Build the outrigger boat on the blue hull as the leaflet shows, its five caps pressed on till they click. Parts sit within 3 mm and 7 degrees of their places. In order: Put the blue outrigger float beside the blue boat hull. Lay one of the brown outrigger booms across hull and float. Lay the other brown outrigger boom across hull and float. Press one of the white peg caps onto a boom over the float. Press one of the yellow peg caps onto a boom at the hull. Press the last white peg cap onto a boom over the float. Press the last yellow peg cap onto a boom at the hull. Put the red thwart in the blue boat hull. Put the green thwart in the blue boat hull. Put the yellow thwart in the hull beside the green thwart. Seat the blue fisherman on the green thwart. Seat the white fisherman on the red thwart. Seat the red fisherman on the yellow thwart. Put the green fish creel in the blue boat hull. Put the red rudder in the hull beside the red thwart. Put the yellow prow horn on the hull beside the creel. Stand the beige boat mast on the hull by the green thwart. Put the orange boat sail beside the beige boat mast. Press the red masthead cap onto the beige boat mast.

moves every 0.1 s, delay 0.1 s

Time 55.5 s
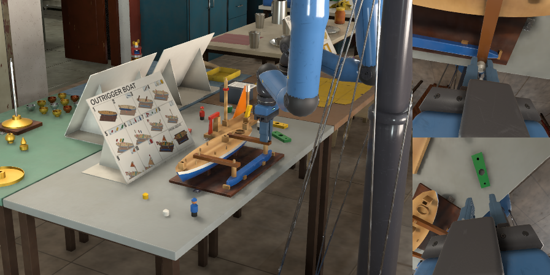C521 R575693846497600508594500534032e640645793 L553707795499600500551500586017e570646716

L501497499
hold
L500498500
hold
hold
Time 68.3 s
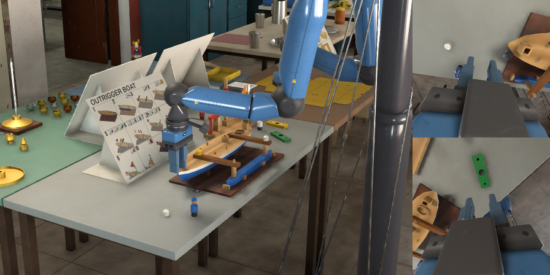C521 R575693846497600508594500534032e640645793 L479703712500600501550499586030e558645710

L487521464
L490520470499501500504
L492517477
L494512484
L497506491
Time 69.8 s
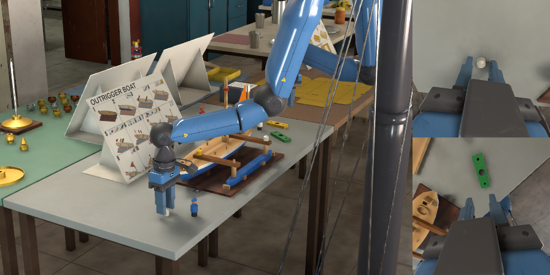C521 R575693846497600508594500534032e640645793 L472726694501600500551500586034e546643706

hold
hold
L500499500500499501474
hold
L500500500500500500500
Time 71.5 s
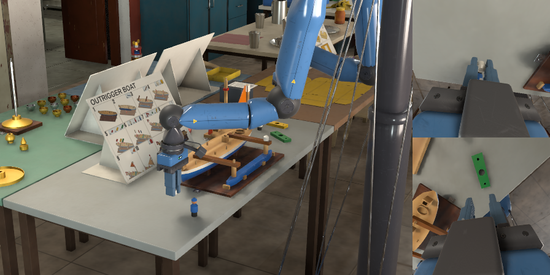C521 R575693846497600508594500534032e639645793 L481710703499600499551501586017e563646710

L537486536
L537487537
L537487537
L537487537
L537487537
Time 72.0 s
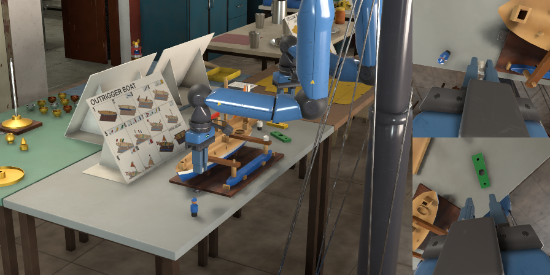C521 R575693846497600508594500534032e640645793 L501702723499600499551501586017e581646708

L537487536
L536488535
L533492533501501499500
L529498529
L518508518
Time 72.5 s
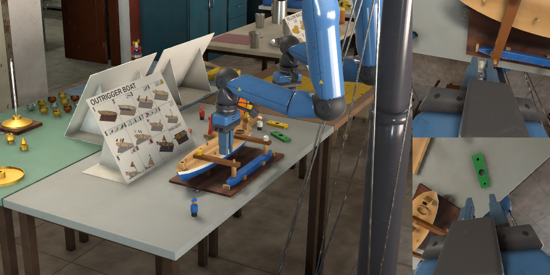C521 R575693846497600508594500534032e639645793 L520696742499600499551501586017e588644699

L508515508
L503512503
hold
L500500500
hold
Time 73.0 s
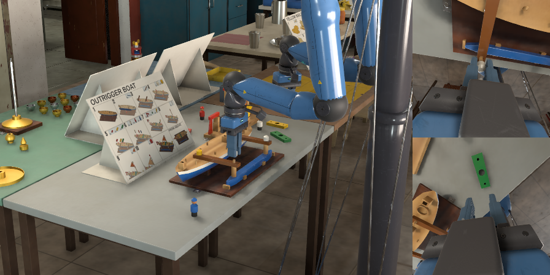C521 R575693846497600508594500534032e640645793 L524700745500600500551500586017e588644698

L500500500
L500504500
L499509500
L499510500
L500508500
L500506500
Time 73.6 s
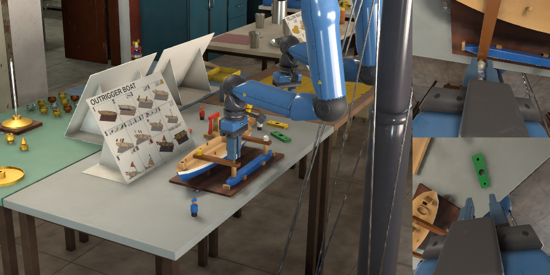C521 R575693846497600508594500534032e640645793 L524704745500600500551500586017e588644698

L500505500
L500503500
hold
hold
L500504500
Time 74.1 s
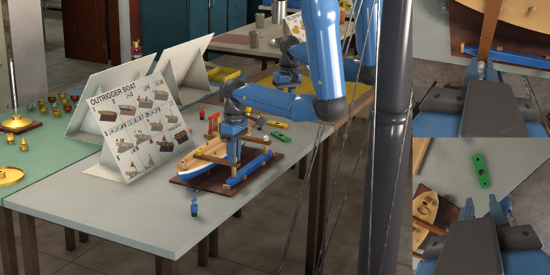C521 R575693846497600508594500534032e640645793 L524706745500600500551500586017e588644698

L500507500
L501506500
hold
hold
L500501500
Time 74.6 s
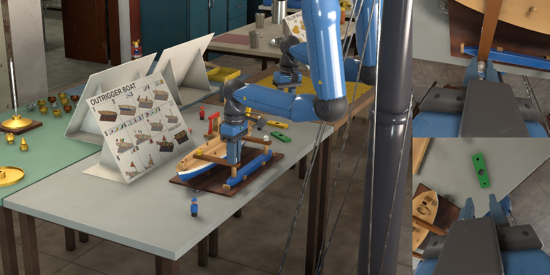C521 R575693846497600508594500534032e640645793 L524706745500600500551500586017e588644698

L500497500
hold
L501498500
hold
hold
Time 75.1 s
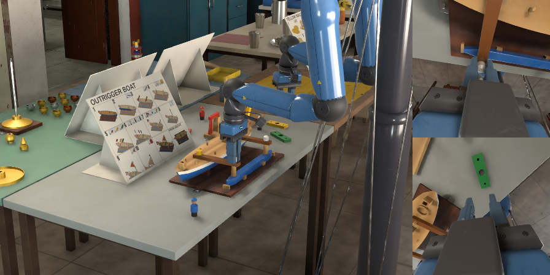C521 R575693846497600508594500534032e639645793 L524706745500600500551500586017e588644698

hold
L500499500
L500500500
L500501500
L500502500500500500513
hold
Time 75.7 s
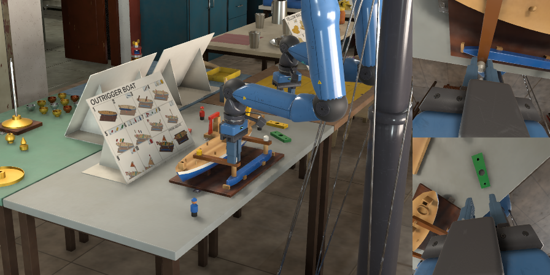C521 R575693846497600508594500534032e639645793 L524706745500600500551500586017e588644698

hold
hold
hold
hold
R493495509500496500500 L499488499
R486489518500492500500 L497476498501500502500
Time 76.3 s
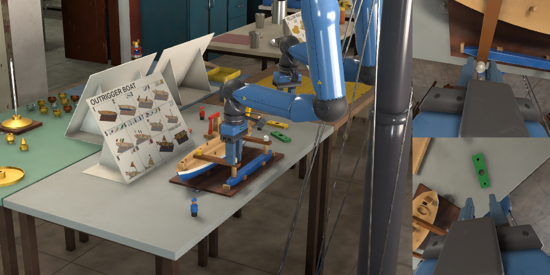C521 R574692848497600508593500537032e638645794 L524704745500600500551500586030e588644698

R479484527499489499500 L488470491503500505500
R474481534499485499500 L477468483504500507500
R472479536499482499500 L469470477505499509500
R472479536499482499500 L464472474506499511500
R473479535500482500500 L462473472507500512500
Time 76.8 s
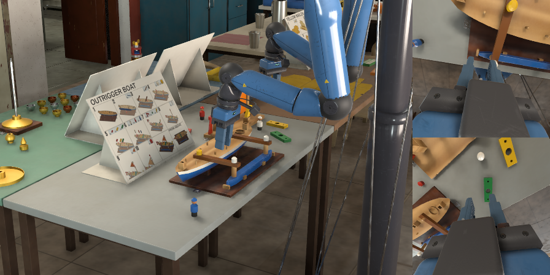C521 R560682866496600505579500562032e618646810 L510688736486599509551500586030e592644702

R474479534501481501500 L462473471507500512500
R475480533501481501500 L462473471506500513500
R475481533502482501500 L461473471506500513500
R475481534503482501500 L461473471506499512500
R474480534502481500500 L462473472506499512500
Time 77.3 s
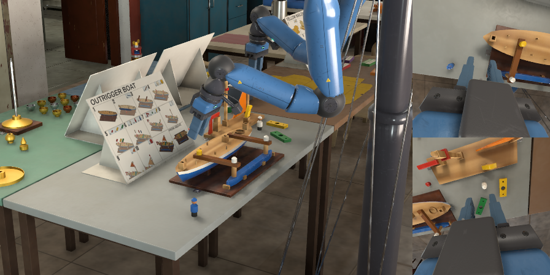C521 R546671885493600506552499586032e603640828 L489673720464591522551499586030e586645711

R474480534501481499500 L466476474505500510500
R474480534501482498500 L470479477504500509500
R475480534499482496500 L477483482504499507500
R476479533498483495500 L484487487503499504500
R477480532498484496500 L491492493501500502500
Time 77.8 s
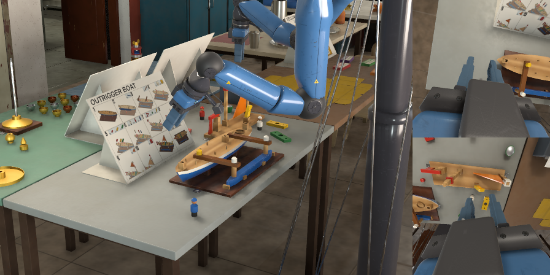C521 R532660904497600502518499598032e586624847 L474662709451582529550499586030e573646711

R478482530498486498500
R482485525499490499500
R487488518501493499500 L501500500
R494494509501496500500
R498498502
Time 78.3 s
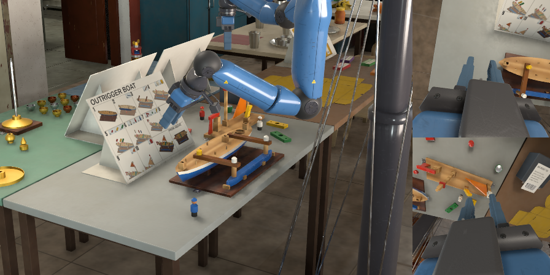C521 R524653916500600500500500600032e576609858 L473661708450582529550500586030e573646711

hold
hold
hold
hold
hold
R501500501
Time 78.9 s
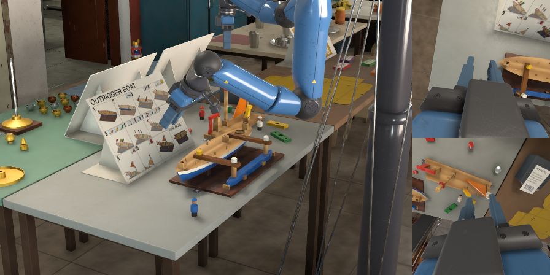C521 R524653916500600500500500600032e576609858 L473661708450582529550500586030e573646711

hold
hold
hold
R494495494500499502503 L500491500
R487489487500497504500 L500482500
R480484482500495506500 L500475500
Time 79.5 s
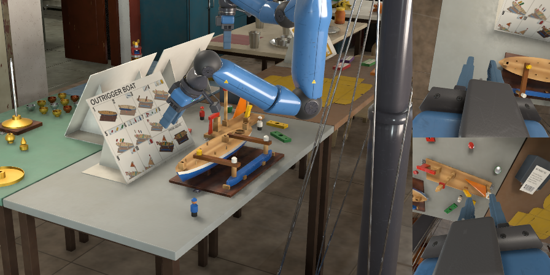C521 R522651915498600500499500600032e576610857 L473659708450582529550500586030e571646710

R475481478499493508500 L500473500499500500500
R473478474499492509500 L499476500
R472477474499492509500 L500482500
R474479476498492509500 L500490500
R478482480498494508500
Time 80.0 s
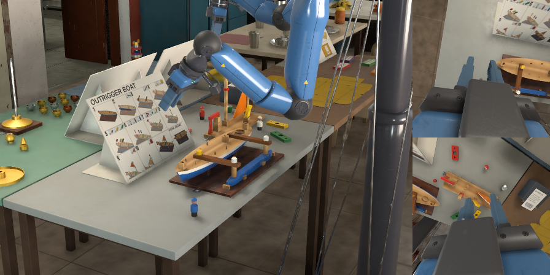C521 R509641903484599498487500599035e573611853 L473647709450582528550501586030e565646708

R483486484499495506500
R488489488499497504500
R493494493
hold
hold
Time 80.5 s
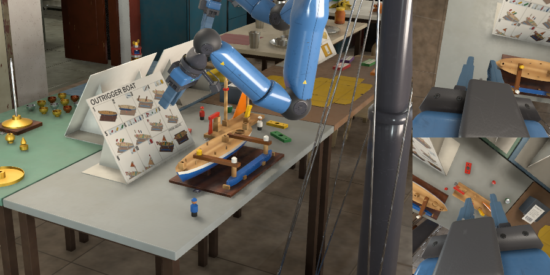C521 R500634895475597495479500598035e571610851 L473646709450582528550501586030e564646708

hold
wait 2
B504494509
B510485525
R499501502500499500500 B517475541
R499503505 B523468553
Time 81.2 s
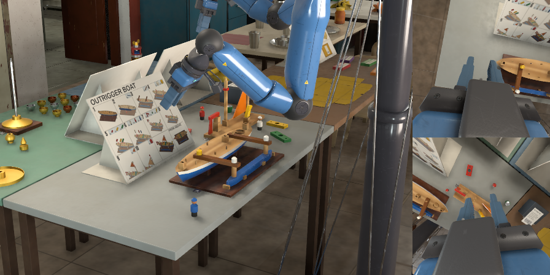C521 R495633894475597494476500597035e567610853 L475647706449582527547500588030e566646710

B527464561
B528463563
L499500500 B526465560
B522470552
B516478539
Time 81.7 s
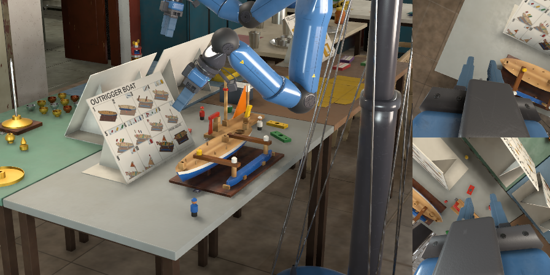C521 R458635888477597487452500588035e536610864 L483646700444582513525501597030e572646725

B509488522
hold
hold
hold
hold
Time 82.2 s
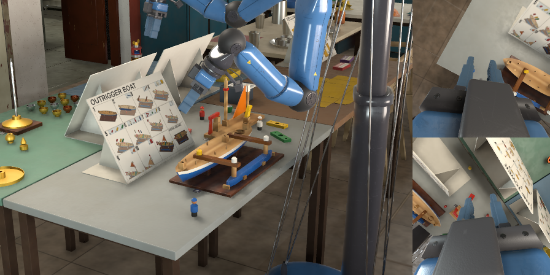C521 R450634883478597487447500585035e531610864 L486646697444582510519500598030e572646727

hold
hold
hold
hold
hold
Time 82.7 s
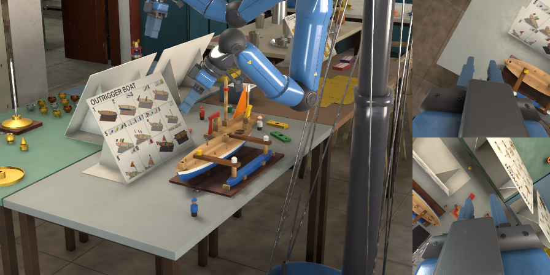C521 R450635883478597486447500585035e531610864 L486646698444582510519501598030e572646728

hold
R501502500 L501502500
R500507501e500507500 L500507501e500507500
R499513501e499513500 L499512501e499514499
R499517500e499518500 L499516500e499519499
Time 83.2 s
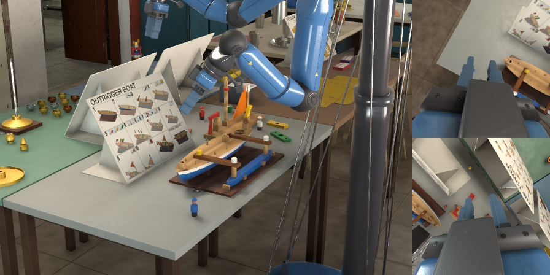C521 R450637883478597487447500585035e531613864 L486649698444582511519500598030e572649728

R500520499e500520500 L500521499e500520500
R501524499e501523499 L501525499e503521502
R501525500e502523500 L501525500e503521502
R500522500e501521500 L500522500e501520501
R500520501e500520500 L500520500e500520500
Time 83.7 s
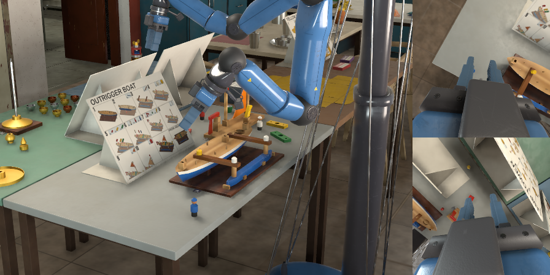C521 R450649883478597487447500585035e531625864 L486662697444582511519500598030e573660728

R500520500e500520500 L500520500e500520500
R500519500e500520500 L500519500e500520500
R500519500e500520500 L500519500e500520500
R500518500e500520500 L501518500e499520500
R501519500e500520500 L501519500e500520500
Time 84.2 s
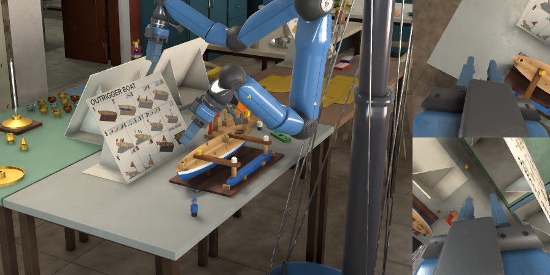C521 R450661883478597487447500585035e531636864 L486673697444582510519501598030e573672728

R500520500e500520500 L500520500e500520500
R500521500e500521500 L500521500e500520500
R500520500e500521500 L500520500e500520500
R500519500e500520500 L500519500e500520500
R500518500e500520500 L500518500e499520500
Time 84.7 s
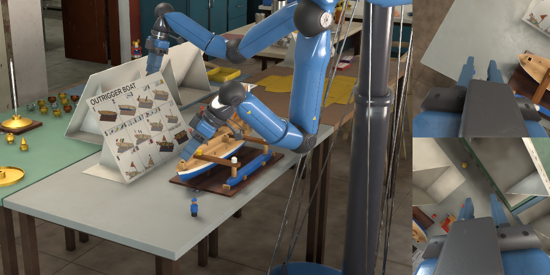C521 R450672883478597487447500585035e531647864 L486684697444582510519500598030e573683728

R501520500e500521500 L500520500e500520500
R501519500e500520500 L500519500e500520500
R500519500e500520500 L501519500e500520500
R500518500e499520500 L501518500e499520499
R500516500e499519500 L500516500e497520498
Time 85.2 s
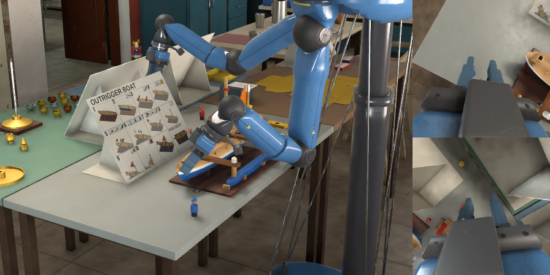C521 R450683883478597487447500585035e531659864 L486695698444582511519500598030e573694728

R500510500e498514500 L500510500e497516498
R500505500 L500505500e498508499
hold
hold
hold
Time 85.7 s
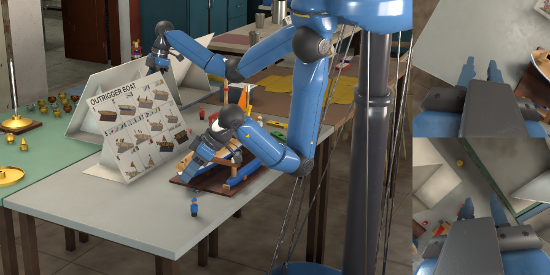C521 R450687883478597487447500585035e531662864 L486699698444582510519501598030e572699727

hold
R500501498
R496507492499499501500
R492515485498497503500
R488522477497495505500
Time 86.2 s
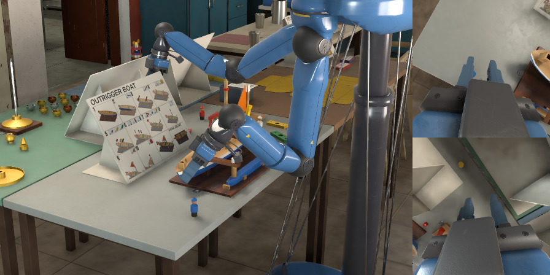C521 R448690880476596485445500584035e531664863 L486699698444582510519501598030e572698727

R485527470495493507500
R483530466494492508500
R483532466494492508500
R484529468494493507500
R487525472494494506500
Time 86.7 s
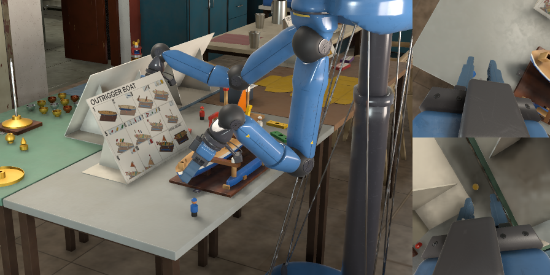C521 R439706862467590471434500575035e534668857 L486699697444582510519501598030e572698727

R490519478496495505500
R492514485498497504500
R496507492
R499502497499499501500
hold
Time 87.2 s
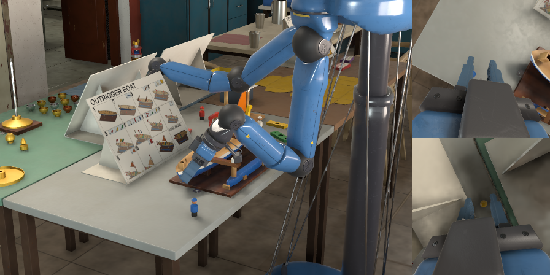C521 R435713855464587465430500572035e533669855 L486699697444582510519500598030e572698727

hold
R500512501500501500500
R499525501
R500528501
R500522501
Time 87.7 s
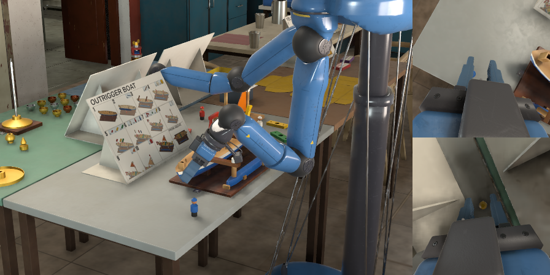C521 R435722855464587465430500572035e533669855 L486699697444582510519500598030e572698727

R500512500
R500503500
hold
R501500500500500500473
hold
hold
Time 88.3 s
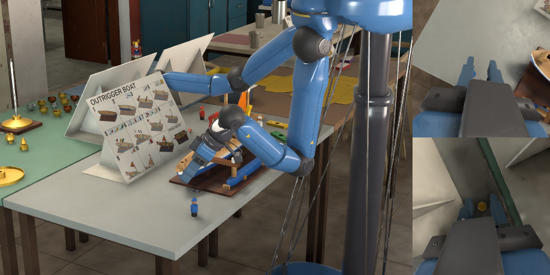C521 R435725855464587465431500572035e533669855 L486699697444582510519501598030e572698727

R500499500
hold
hold
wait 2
R500488500500501500500
R500475500
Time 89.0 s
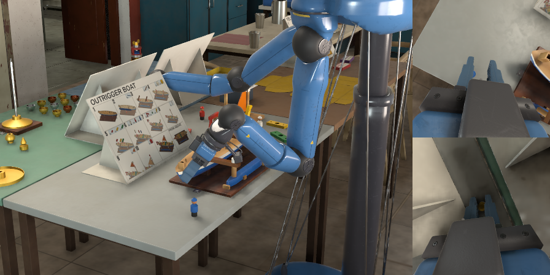C521 R435724855464587465431500572017e534669855 L486699698444582510519501598030e572698727

R500463500500502500500
R500455500500503500500
R500450500500504499500
R500448500500505499500
R499446500500505500500
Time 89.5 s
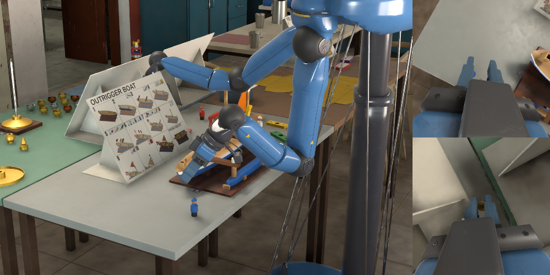C521 R435701855462587468435500576017e532668855 L486699698444582510519501598030e572698727

R499447500500505500500
R499446500500506500500
R500447500500506500500
R504447500500506500500
R509449498500506502500
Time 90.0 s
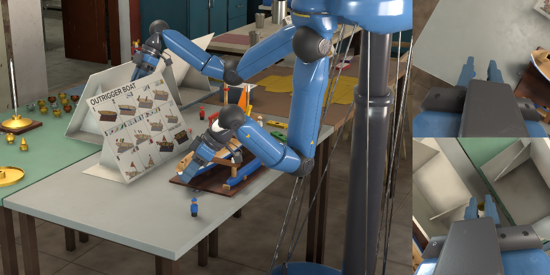C521 R435671856458587473444499583017e526660855 L486699698444582510519501598030e572698727

R519456492501505508500
R530466487502505513500
R539481484501506514500
R545495482501506513500
R546506481500505510500
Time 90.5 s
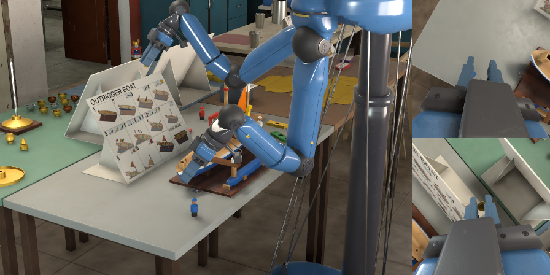C521 R450652850439577481456487589017e536673850 L486699697444582511519500598030e572698727

R546513481499505506500
R543522483498505502500
R539532485497505498500
R532541487497504493500
R524548491497504489500
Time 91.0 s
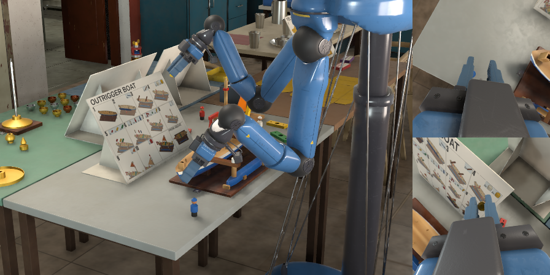C521 R474664840433573485466488593017e558689843 L486699697444582511519500598030e572698727

R515549495497504487500
R508544498498504487500
R504535499499503489500
R503526500499502491500
R502513500
